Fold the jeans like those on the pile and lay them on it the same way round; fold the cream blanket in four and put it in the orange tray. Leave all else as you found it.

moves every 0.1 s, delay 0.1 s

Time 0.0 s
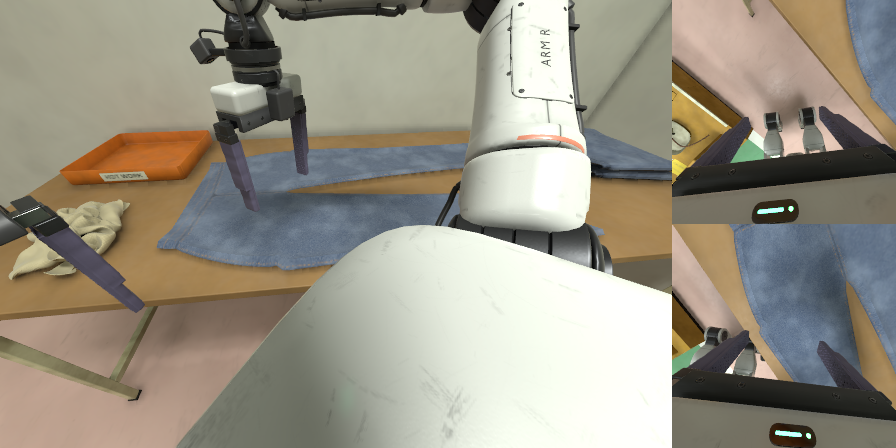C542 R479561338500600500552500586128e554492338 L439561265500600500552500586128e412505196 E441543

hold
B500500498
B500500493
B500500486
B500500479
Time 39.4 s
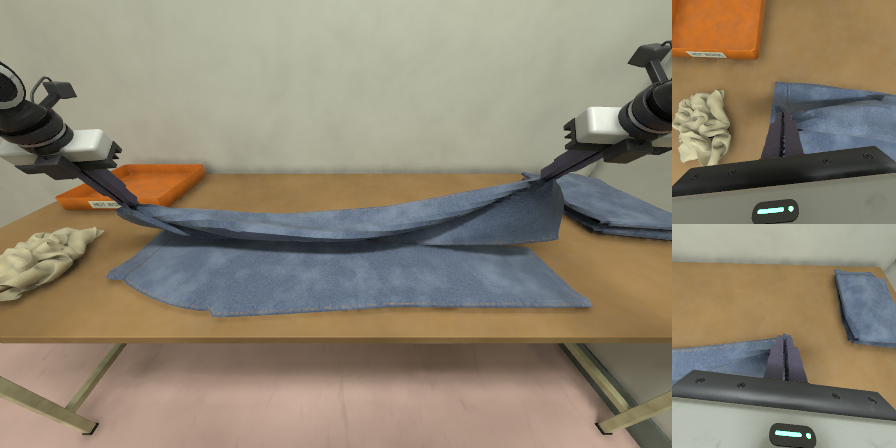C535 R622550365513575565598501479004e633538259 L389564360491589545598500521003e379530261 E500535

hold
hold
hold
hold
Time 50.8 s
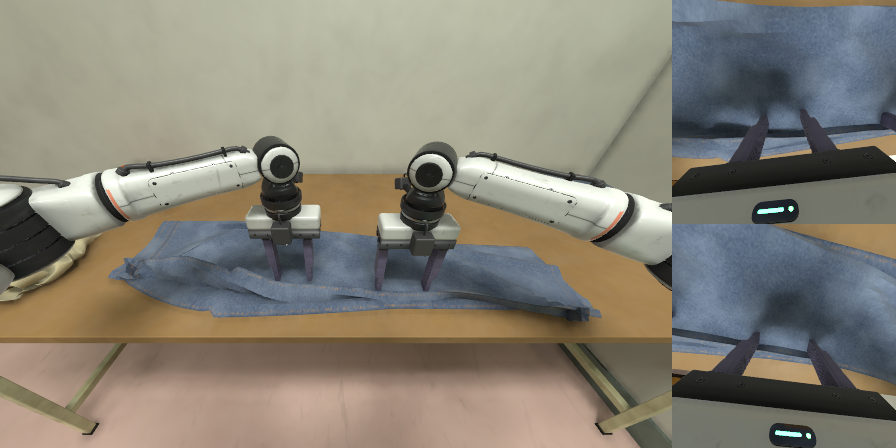C535 R541599328500600501600500500089e605541289 L482599334500600501600500500059e418536294 E500535

hold
hold
hold
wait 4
R501500499500500500505 L491498500500500500510
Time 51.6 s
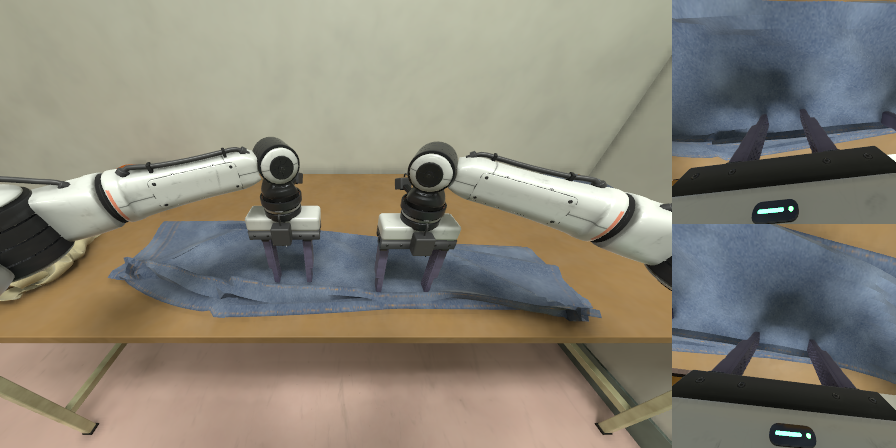C535 R541599328500600500600500500089e604541289 L482599334500600500600500500059e418536294 E500535

R502499499500500500511 L482496500500500500528
R502498498 L474495501
R503498497500500500518 L469495500500500500540
R504498496e505495497 L469496500500500500540e477497488
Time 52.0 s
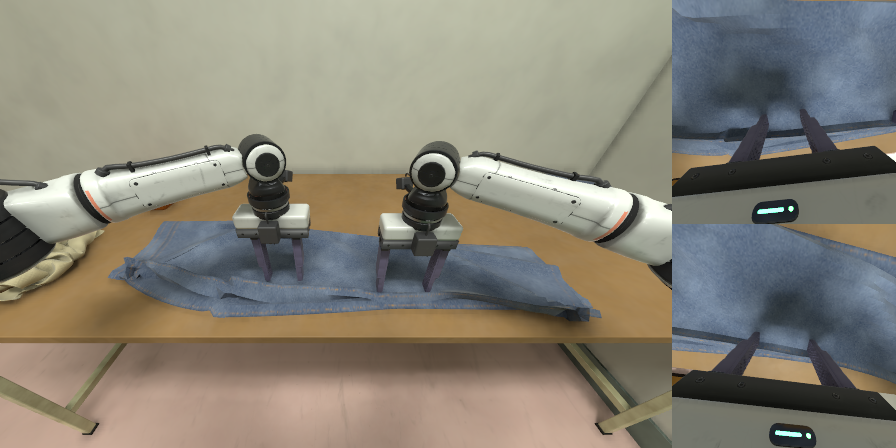C535 R541598327500600500600500500103e606541288 L473597334500600500600500500070e410536291 E500535

R504498495 L471497499500500500529e479496488
R505499494500500500503 L474499498
R505500494 L475500497
R505500493 L478502493
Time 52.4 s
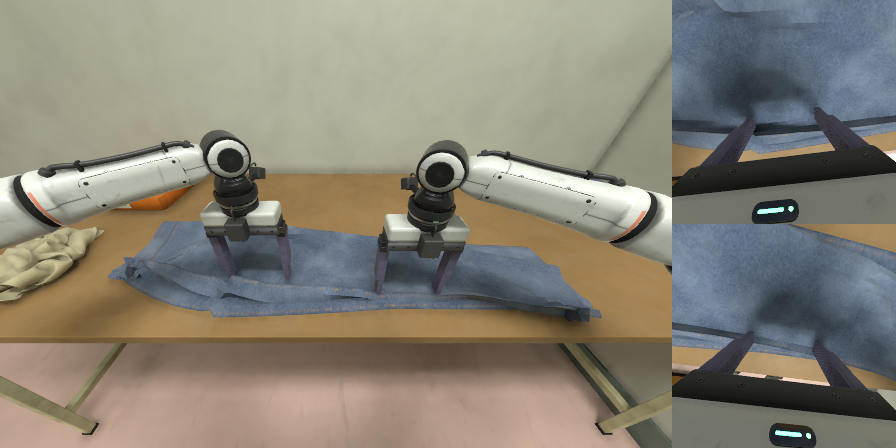C535 R543598325500600501600500500110e608540287 L462596334500600501600500500110e403535287 E500535

R506500492 L480502488
R506500492 L485502485
R505500492 L489502484
R505501492 L492502483
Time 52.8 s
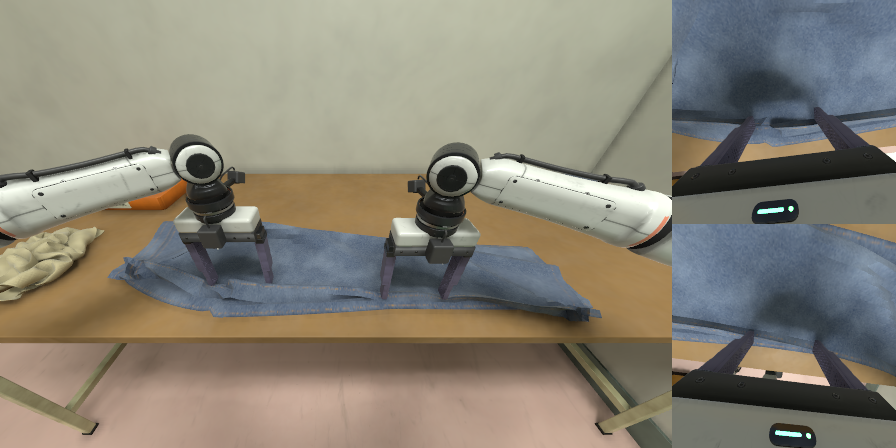C535 R546598322500600501600500500110e611540284 L453597329500600501600500500110e394537280 E500535

R504500492 L494501482
R504500492 L496501482
R504500493 L497501483
R502500495 L498501486
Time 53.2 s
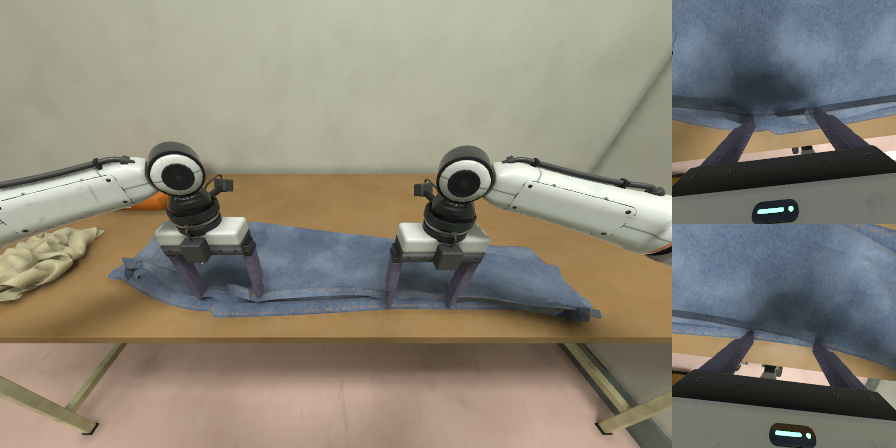C535 R547598318500600501600500500110e613540283 L451598322500600501600500500110e391537277 E500535

R501500496 L500500490499500500500
R501500498 L500500495
L500500498
hold
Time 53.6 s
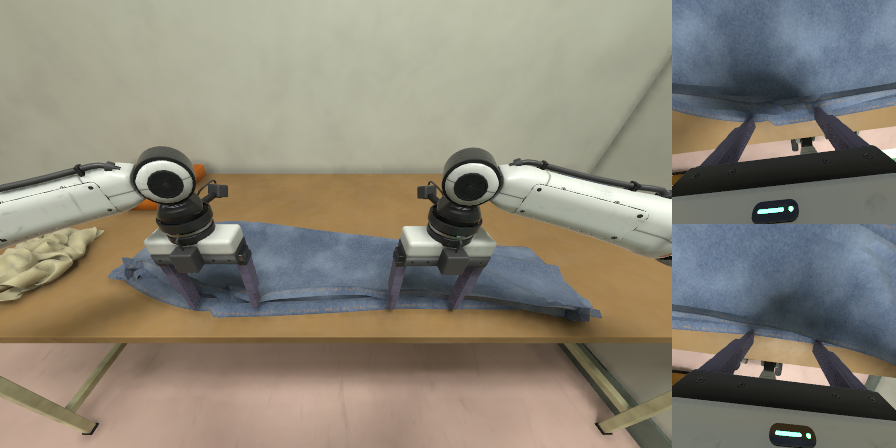C535 R548598317500600501600500500110e614540282 L450598317500600500600500500110e389538275 E500535

hold
hold
R495492501 L500492502
R488483502 L500483503
R480481504 L500481505e503489502
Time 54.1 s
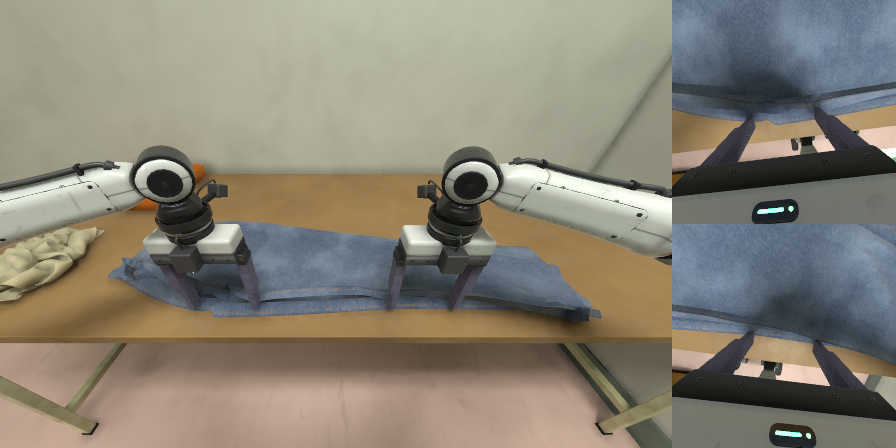C535 R547595317500600500600500500110e612539283 L450595318500600500600500500110e389536275 E500535

R473484507 L500483508
R464490512 L500490514
R457496516 L501496518
R453499519 L501499522
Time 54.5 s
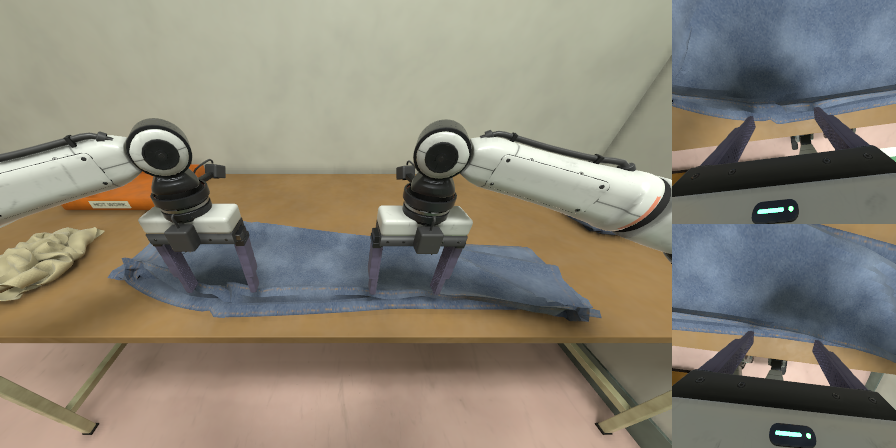C535 R533589321500600500600500500110e598536292 L451589322500600500600500500110e392534278 E500535

R452500521e452493517 L502500523
R455500520 L502500522
R460501518 L502501519
R469506515 L503506515
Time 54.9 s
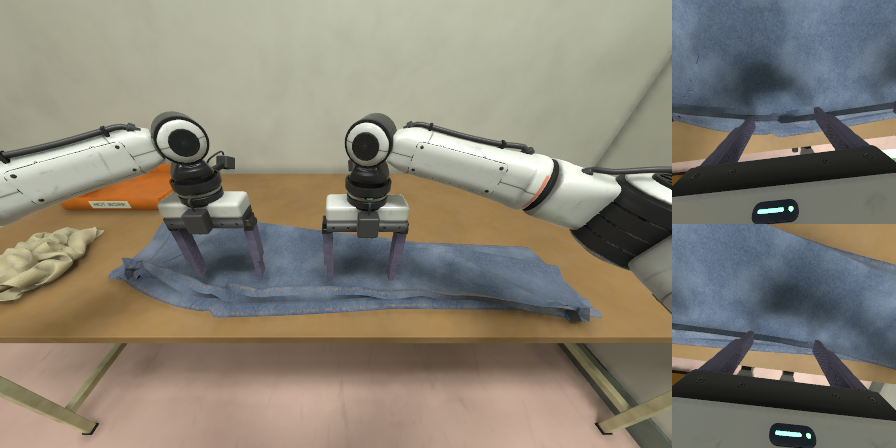C535 R513589329500600499600500500110e578534298 L451589332500600499600500500110e397534282 E500535

R477513512 L503512510
R484520509 L503520506
R489524506 L503524504
R494518502 L502517501
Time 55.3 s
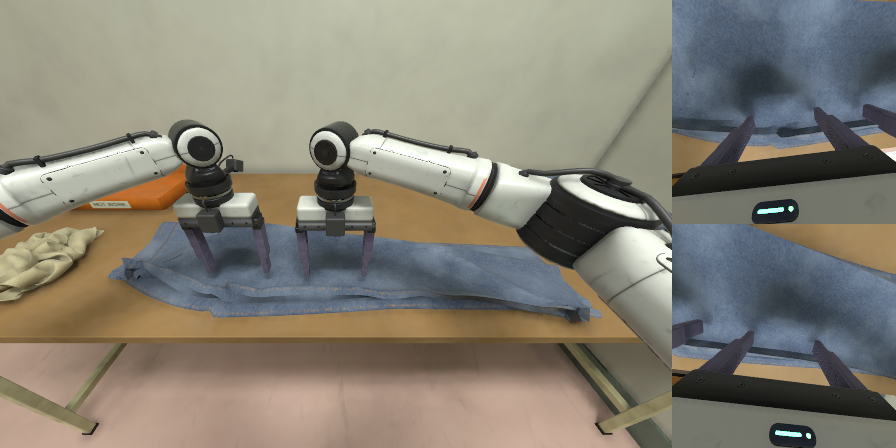C535 R505594334500600500600500500110e570536299 L452594336500600500600500500110e399536284 E500535

R499507499 L501507498
R500502495 L500502493
R500501491 L500501489e494496495
R500501487 L500500484e490497492
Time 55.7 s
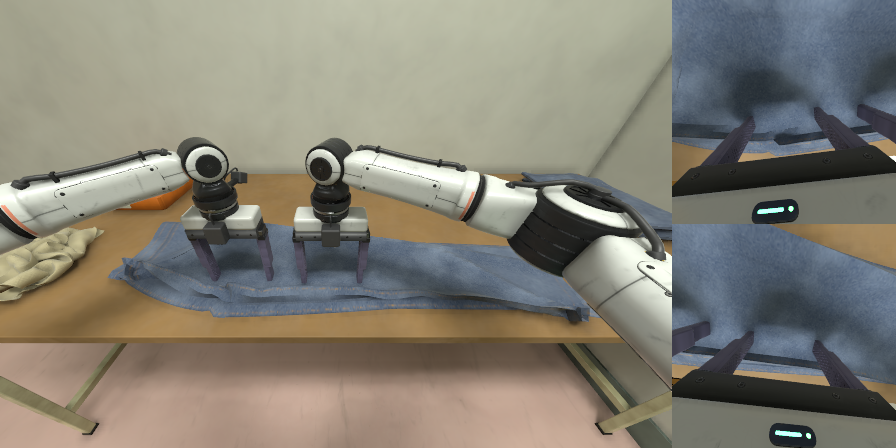C535 R503599333500600500600500500110e570539299 L453599335500600500600500500110e398538284 E500535

R500500484 L500500481
R500501482 L500501479
R501501482 L500501479
R500500485 L500500482
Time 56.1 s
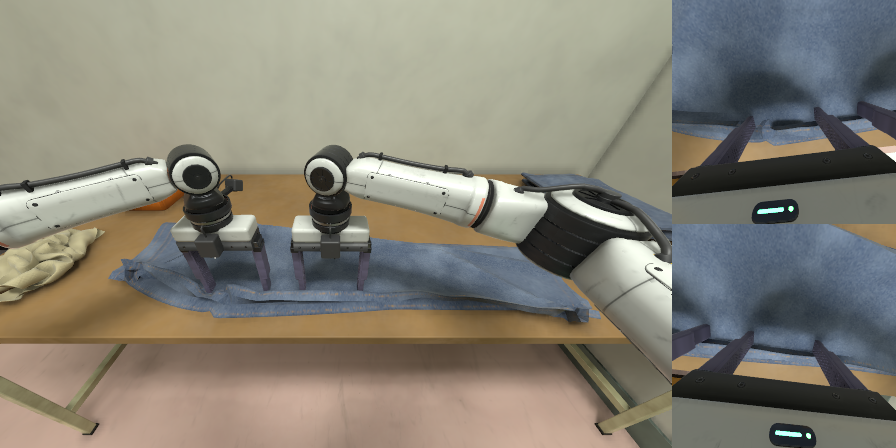C535 R503600326500600501600500500110e574540299 L453600326500600500600500500110e393538279 E500535

R500500488 L500500486
R500500493 L500500492
hold
hold
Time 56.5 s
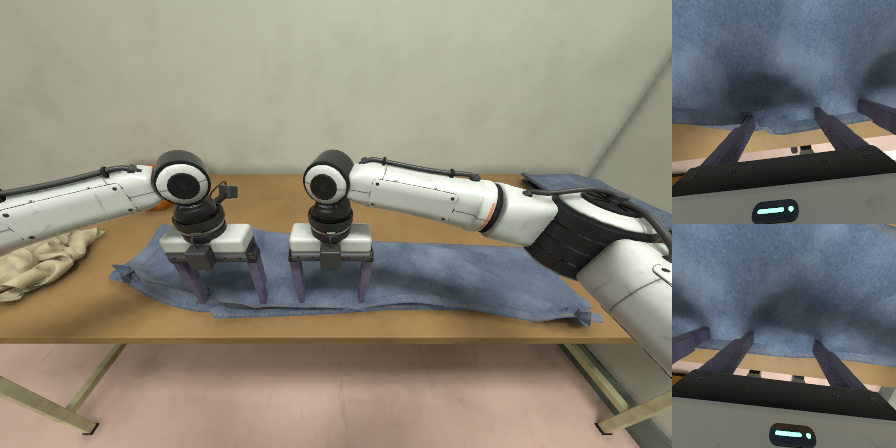C535 R503600322500600501600500500110e575540299 L453600321500600501600500500110e391538278 E500535

hold
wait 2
R499500500
hold
hold
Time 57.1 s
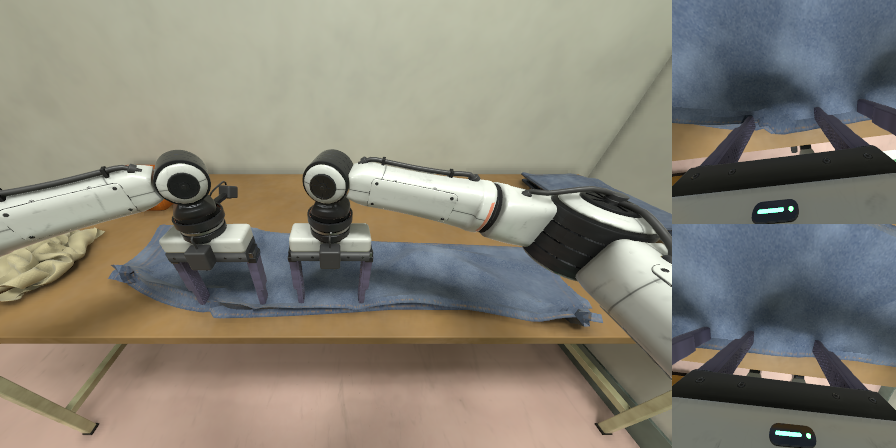C535 R503600322500600500600500500110e574540299 L453600321500600500600500500110e392538278 E500535

hold
R500495500 L500495499
R500490500 L499490499
R501485499e501488499 L499485499
R502483499500500500497e501487499 L498483498500500500497e500491499
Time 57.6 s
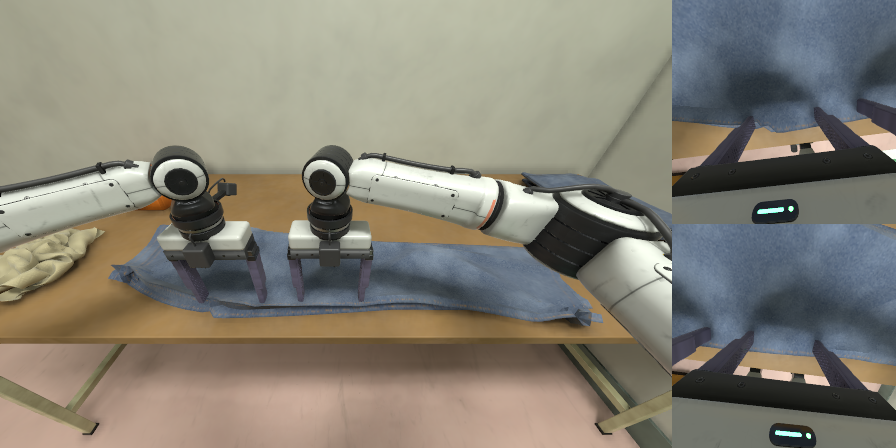C535 R503597322500600500600500500110e574537299 L453597320500600500600500500110e391537278 E500535

R503485499 L498485499
R504489498500500500495 L497489500500500500495
R505493498 L496492500
R507493499500500499497 L496492500500500500497
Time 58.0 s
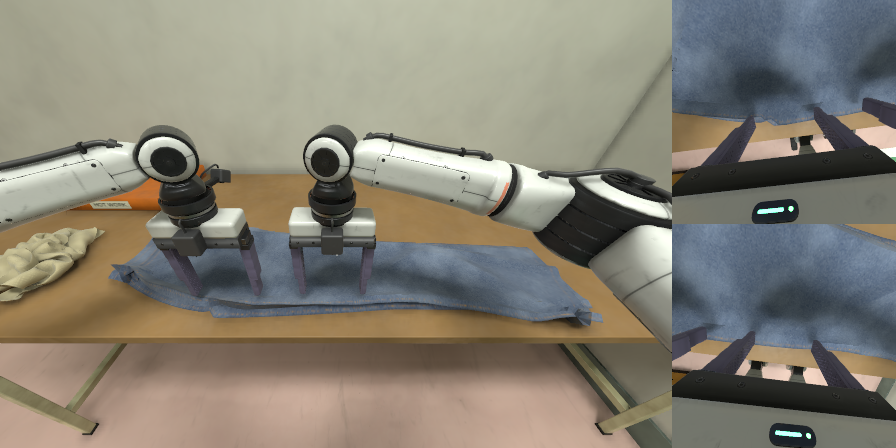C535 R504591321500600501600500500105e576534298 L452591320500600500600500500105e391534277 E500535

R509493499 L495492500
R511493498499500500496 L494492500500500500496
R513494498 L493493500
R514494498500499500497 L493493501500500500497
